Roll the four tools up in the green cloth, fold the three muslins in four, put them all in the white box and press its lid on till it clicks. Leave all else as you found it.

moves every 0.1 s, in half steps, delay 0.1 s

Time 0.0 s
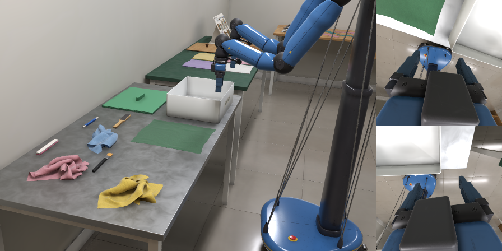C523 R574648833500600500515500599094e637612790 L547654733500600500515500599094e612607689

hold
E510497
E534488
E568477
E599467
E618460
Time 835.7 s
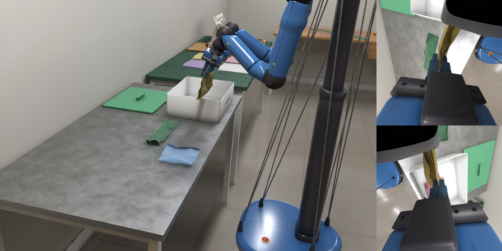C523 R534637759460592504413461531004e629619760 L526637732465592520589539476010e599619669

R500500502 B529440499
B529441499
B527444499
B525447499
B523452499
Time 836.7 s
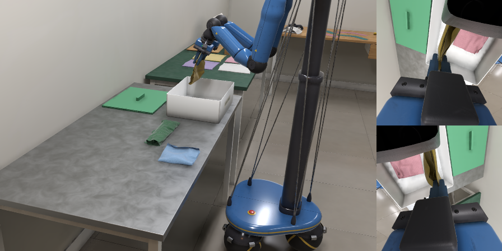C523 R527637819460592504414461532004e621619821 L518637792466592519589539475010e591619730

hold
hold
hold
hold
hold
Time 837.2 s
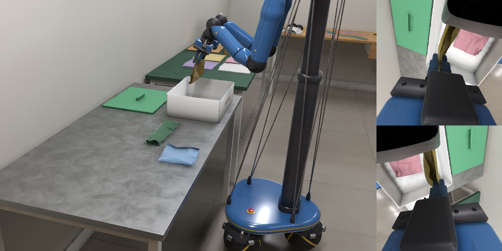C523 R526637820460592504414461532004e621619825 L518637793465592520589539476010e590619734

hold
hold
hold
hold
hold
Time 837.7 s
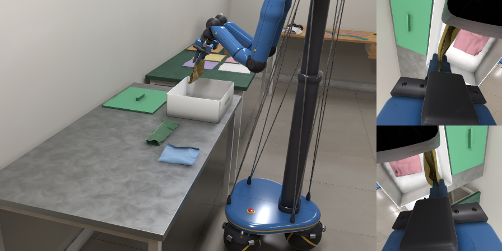C523 R526637821460592504414461532004e620619825 L517637794465592520589539475010e590619734

hold
hold
hold
R497516496500500498500 L497516496500500498500
R494532489 L496532489
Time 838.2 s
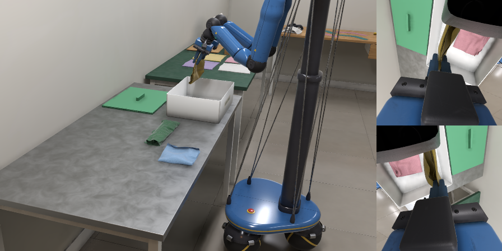C523 R526637820461592504414461532004e620619824 L517637794466592520589539475010e590619734

R493544485499498496500 L495544485497500496500
R493552483497498494500 L493552483497500494500
R492556487497498494500 L494554487497500494500
R492554491499498494500 L496554491497500494500
R497550494497498494500 L497550494499500494500
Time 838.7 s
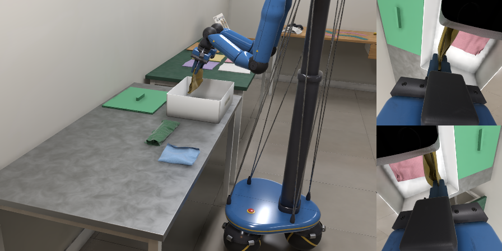C523 R524651817465594503411466531004e621619824 L516651790470594518591534474010e592620731

R500546498497500492500 L500546498499500494500
R500544500497500492500 L500542500497500492500
R500540500499498492500 L500542500497502492500
R502538500499498492500 L500540500499502492500
R502538500497500492500 L502536500499500492500
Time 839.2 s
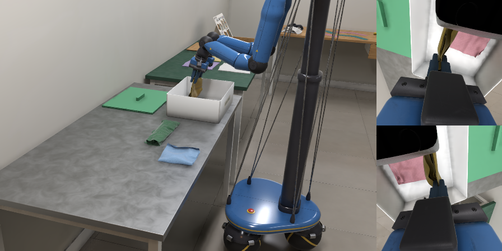C523 R524664816472596500409473531004e619619824 L516664790477596516592527473010e591619731

R506534499497500494500 L506532497497500492500
R510530498499500494500 L509530496497500494500
R517530495501500492500 L515528495497500494500
R521528492501498492500 L523528494497500492500
R525526491499498492500 L525528491497502492500
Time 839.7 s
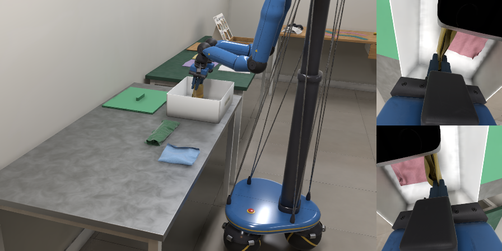C523 R526673815479598499407480531004e618619824 L518673789483598513594520472010e591619732

R523526492499500492500 L525528491497502492500
R523526492499500492500 L523526492497500492500
R523526494499500494500 L521526492497500494500
R523526494497500494500 L521526494497500494500
R523526492497500494500 L523526494499500494500
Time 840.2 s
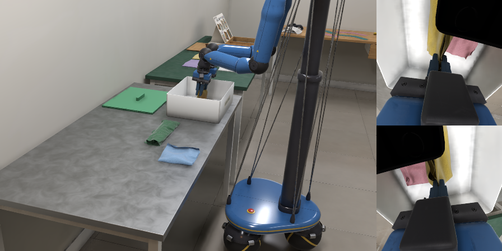C523 R533681813485599497406487531004e620619824 L525681787490599510595512471010e592620731

R523526492499500494500 L523524492499500494500
R523526492499500494500 L523524492499502494500
R523526492497498492500 L523526492497502494500
R523526494497498492500 L525526491497500492500
R523526494499500492500 L525526491497500492500
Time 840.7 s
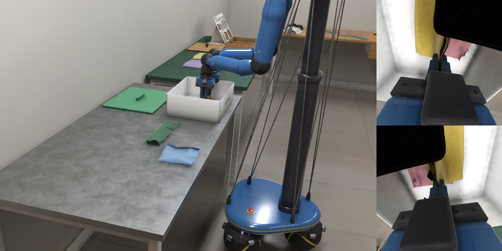C523 R539688811492600495405494530004e623620824 L531688785496600508595506470010e594620729

R525526491500500490500 L523528492497500492500
R523526492500500490500 L523526492497500492500
R521524494499500492500 L521524494495500493500
R521524494499500494500 L519524494497500492500
R519524494499500494500 L517522495499500494500
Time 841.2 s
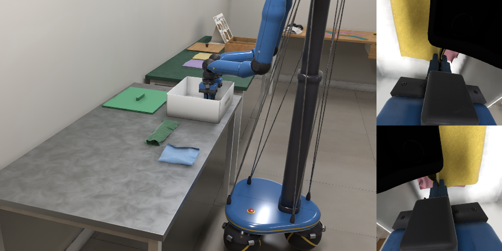C523 R545696809500600494405501530004e623620824 L537696783503600504595498470010e595620729

R515520495497498494500 L515520493499500496500
R511514494497498496500 L513514496497502496500
R506508497500500498500 L508508499
R502502500
hold
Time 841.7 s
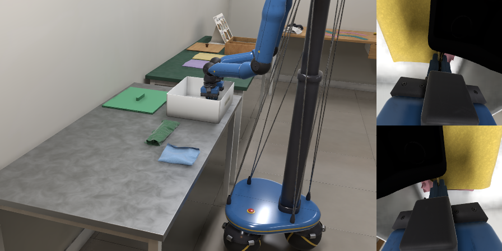C523 R549700808503600493405505530004e623620824 L540700782507600503595495470010e595620729

hold
R504500499500502498500
R509500496497506492500 L500498498502504500500
R511498494496508491500 L502500498502508498500
R511498494496508491500 L502500498500508498500
R513500494496506491500 L500500498500508498500
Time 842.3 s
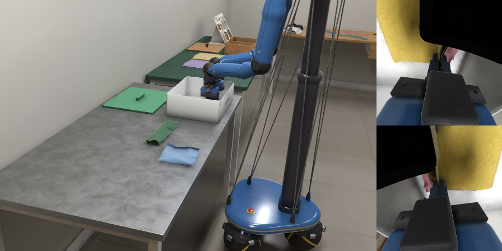C523 R550700807508599491406510534004e622619824 L541700781508600503594494466010e595620729

R511500494498506490500 L502500498500506498500
R511500494499506492510 L504500497500506500510
R511498494497502494507 L504498497500504500500
R511498496497500496515 L506498497500500498511
R508498499 L506500499
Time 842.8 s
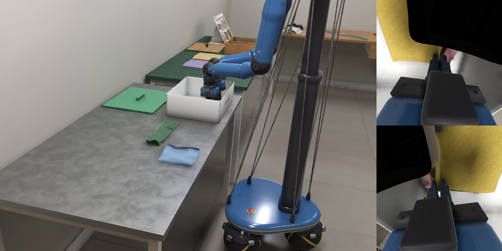C523 R554700806514598488409518537014e621619824 L541700781509600503592493461010e595620729

R508498499500500498514 L508500499500500498521
R506498497500498498500 L508498499
R506498497500498498520 L506498497498498500509
L506500497
R502500500 L504500499
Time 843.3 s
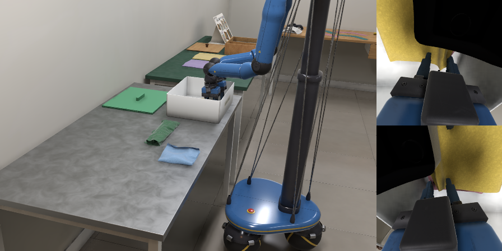C523 R555699805516598488409519536034e622619824 L543699780510600502592492463040e595620728

R502500500 L502498500
hold
hold
R500498500500498500503
R496494501502496502500 L500494500500496500500
R492486503505496503504 L500486500498494500500
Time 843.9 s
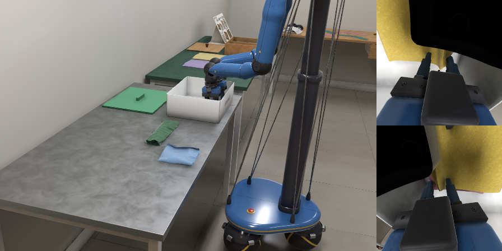C523 R556699805516598488409520536034e622619824 L543699780510600502592492463040e596620728

R491480504507494505500 L500480500494494501500
R489476504507492507500 L500476502494494501500
R489472504508494509500 L500472502496494501500
R489468504508494509504 L500468500496494501500
R491468504505496507500 L498468500
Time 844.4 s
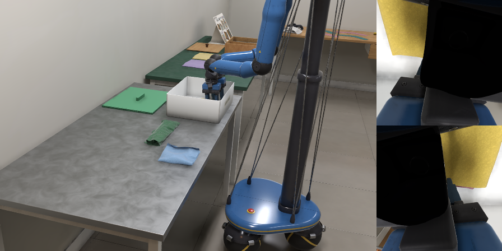C523 R553693806511599495406512532038e623620824 L543694780509600499594491468040e596620728

R491468504504498509500 L498468500500500502503
R492464503504500509500 L496464501501500506500
R494462503504500509503 L494462501502500510504
R494460503504500509500 L492460501504500511500
R494458503502500512500 L490458502504500513506
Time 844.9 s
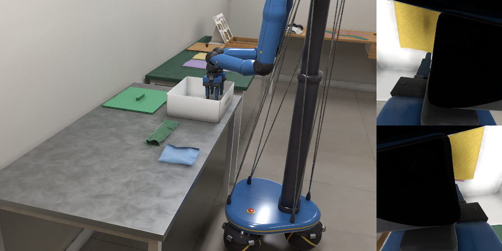C523 R551685807503600499405503530045e627620824 L542685780505600499595494470040e598620726

R492454503502500512500 L490456500504500513500
R493454505504500511505 L490452500504500513503
R493450505504500511500 L490450500504500513500
R493446507504500511500 L490448500504500511503
R494446509504500513500 L489446498504500513500
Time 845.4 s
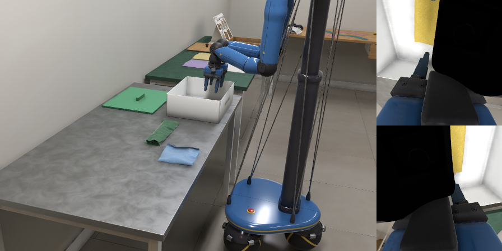C523 R548671808491600502405491530050e631620825 L539671780491600503595509470049e602620723

R498446511504500513500 L493446493504500513500
R507444515505500515500 L499444482505500515500
R518444519507500517503 L501444473505500517500
R522454518506500513500 L505452473503500514500
R519466515504500509500 L506464477502500510500
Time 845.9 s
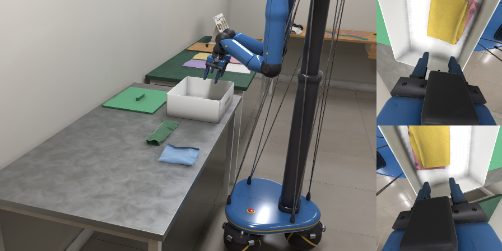C523 R549655812477597507407476529050e638620827 L538656777477597508592524471052e607620718

R510482510501500506500 L503482485501500506500
R503494504
hold
hold
hold
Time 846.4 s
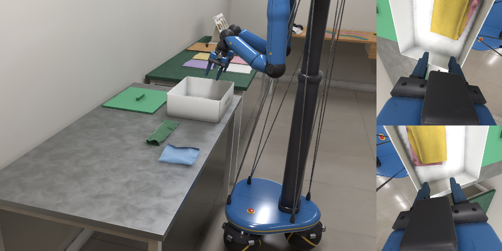C523 R552650814472596508409471529053e642620828 L539651774473596509591529471052e610620715

hold
hold
hold
hold
R498500498
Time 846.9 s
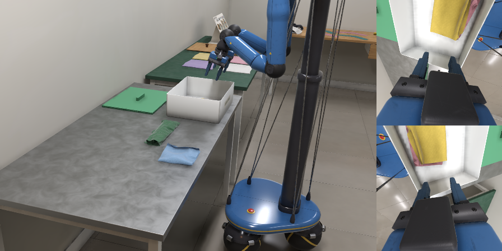C523 R552650814472596508409471529053e642620828 L539651774473596509591529471052e609620716

hold
hold
hold
B500501500
B499504500
B498507500
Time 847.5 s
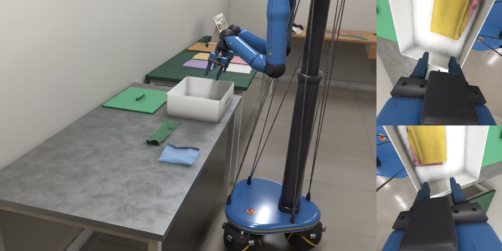C523 R552651814472596508409471529053e642620827 L539651773473596509591529471052e609620715

B497511500
B496515500
B495518500
B494522500
B494525500
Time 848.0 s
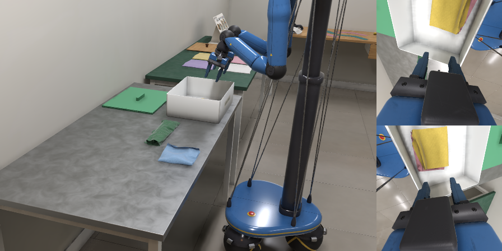C523 R551651806472596508409471529053e641620820 L538651765473596509591529471052e609620708

B493528500
B492531501
B491535501
B490537500
B490539500
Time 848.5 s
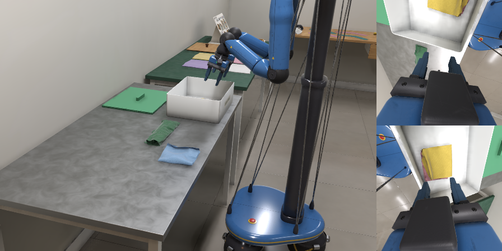C523 R550651788472596508409471528053e640620804 L537651748473596509591529471052e608620691

B489542500
B489544500
B488546500
B488548500
B487549500
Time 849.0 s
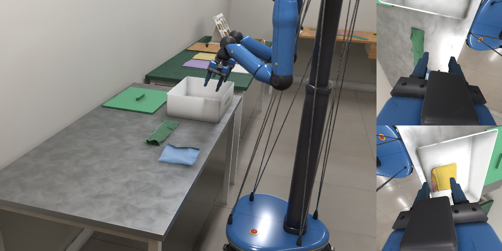C523 R549651763472596508409471528053e639620779 L536651722473596509591529471052e607620667

B487550501
B487551501
B487551500
R500500500 B486551500
B486552500
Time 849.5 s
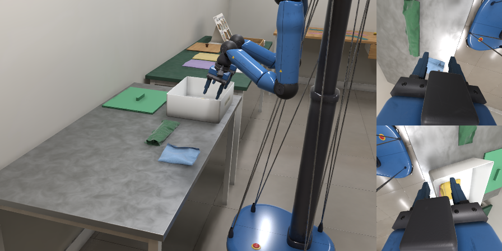C523 R547650733472596508409471528053e637620750 L534651693473596509591529471052e605620638

B487552500
B487551501
B487551501
B487550500
B488548500
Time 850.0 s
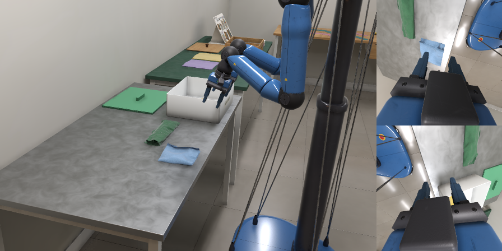C523 R545651703472596508409471528053e635620720 L532651663473596509591529471052e603620608

B488546500
B488545500
B489543500
B490540500
B490538500
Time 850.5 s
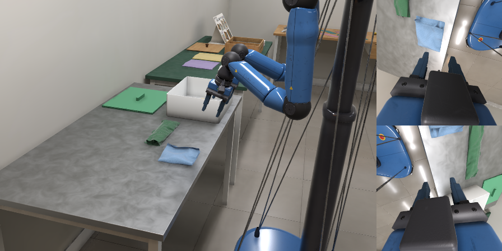C523 R544650678472596508409471528053e633620694 L531651637473596509591529471052e602620582

B490536501
B492533501
B493529500
B493526500
B494523500
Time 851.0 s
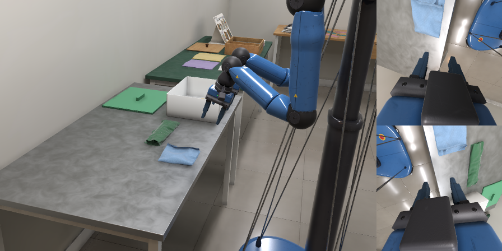C523 R542650658472596508409471528053e632620674 L530651618473596509591529471052e601620562

B495520500
B496516500
B496512500
B498509500
B499506500
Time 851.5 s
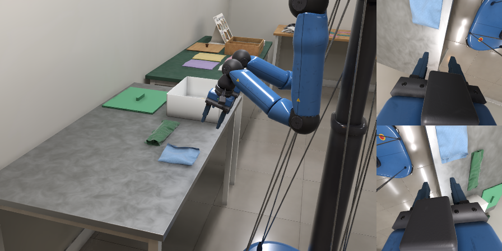C523 R542651649472596508409471528053e632620664 L529651608473596509591529471052e600620551

hold
hold
R485508507 L488508512
R470518511 L474518523
R456526514 L460526527
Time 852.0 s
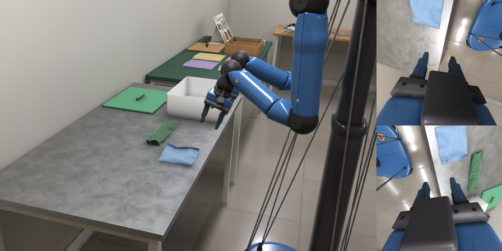C523 R540652649472596508409471528053e631620662 L527652609473596509591529471052e599620551

R448532513 L453530533
R442536516498500500500 L450536537502498500500
R440540519 L448540540
R440542519 L448540540
R440542519500498500500 L450542539502500498500
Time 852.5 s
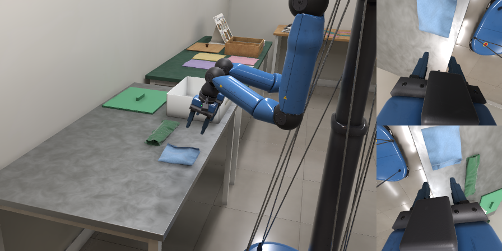C523 R524662653472596507408472528053e620620660 L514662619473596509592528472052e589620560

R444544516 L452544537
R448544513498500500500 L453544533
R455544510 L460542525
R463542511500500500500 L467540520
R471542507 L474542517500498500500
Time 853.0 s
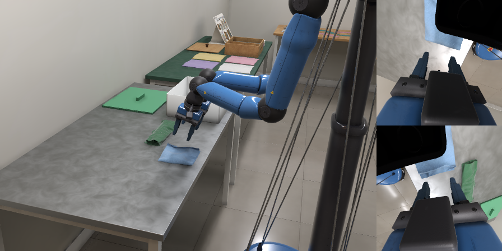C523 R510675657473596506408472528053e606619659 L501675628474596509592527473052e578618570

R476542504500500500500 L480544514
R480546503 L482546511500500500500
R480550503500500498500 L481548509
R480550503 L481548509
R482548503 L485548507500500498500
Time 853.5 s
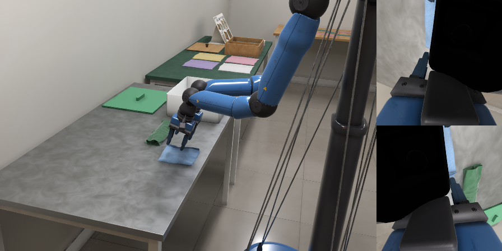C523 R503688658474596506408474528053e597616659 L495688631475596509593527473052e571616575

R486542502 L487542506
R488534500 L489536506
R492524501 L492526503
R496514501500500500500 L496514503
R500508500 L498506502
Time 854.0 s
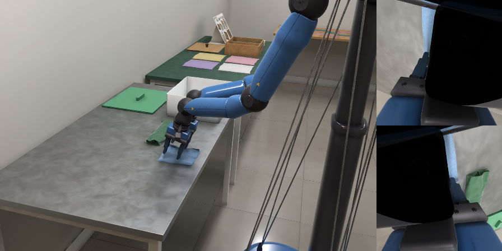C523 R500698659474597506408474528053e590613659 L492698633476597509593526473052e564613580

hold
hold
hold
R497500507 L502500500
R494500513 L500502500
R493498516500500498500 L500504500498500500500
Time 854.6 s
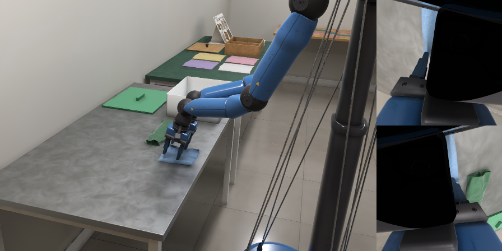C523 R499699659475597506408474528053e589613659 L492699633476597509593526473052e564613581

R495498517502500498500 L500504500
R495500519 L500506500
R495500519 L500506500
R497502515 L500508500
R498508511 L502508500
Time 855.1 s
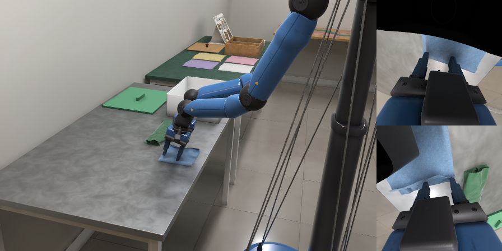C523 R497699664475597507407475528053e586612660 L492700633475597508593526473052e563612581

R499514508 L500508500
R501514506 L500508500
R500508502 L500504500
R500502500500500500497
R500500500500500500509
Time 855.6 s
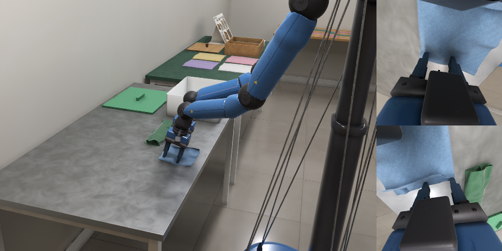C523 R497702666476597507407475528053e584611661 L492702633475597508593526473052e562612582

hold
R500498500
hold
hold
hold
R506500497
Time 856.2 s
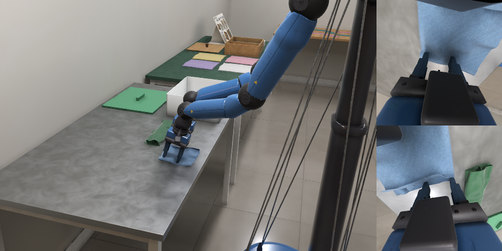C523 R497702666476597507407475528052e584611661 L492702633475597508593526473052e562612582

R510500496
R515500495
R519498495
R521500494502500500500
R523500492
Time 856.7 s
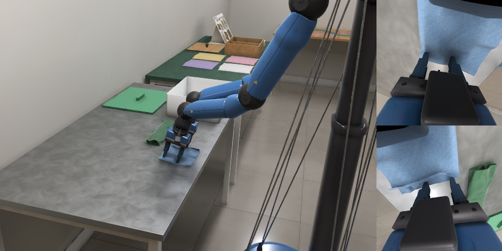C523 R501701665475597507407475528052e588613661 L492702633475597508593526473052e562612582

R525500492
R527500491
R529500491
R529500491
R529500491
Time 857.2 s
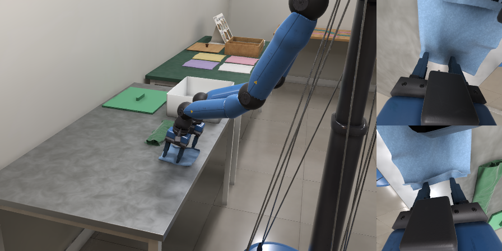C523 R508702663476597508407475528052e596616660 L492702633475597508593526473052e562612582

R529500491
R527500491
R525500492
R523500492
R521500494
